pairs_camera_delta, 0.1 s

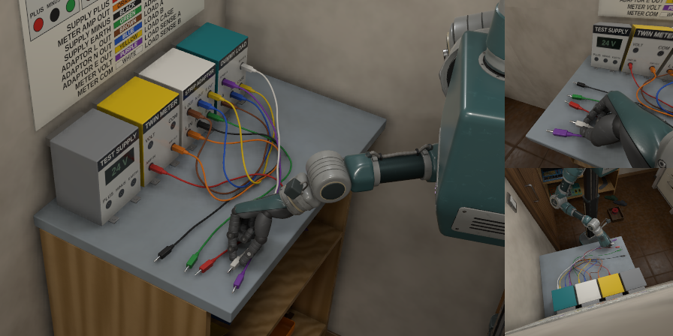R -25 160 1519, -32 93 16, -86 -36 37, 0, tips 16 35 125, 16 55 126, 6 44 71, -10 40 63, -21 39 56. Base. Camera 1104, 6 -77 -63

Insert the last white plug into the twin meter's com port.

position x=+0 y=+1 z=+1 rotation rx=+0.1 ry=+0.1 rz=+0.0 thumb thumb_x=+1 thumb_y=+19 thumb_z=-7 index index_x=+3 index_y=-18 index_z=-7 middle middle_x=+0 middle_y=+0 middle_z=-4 ring ring_x=+0 ring_y=+0 ring_z=-4 little little_x=+1 little_y=+1 little_z=-2 | base forward=+0 left=+0 turn_left=+0.0
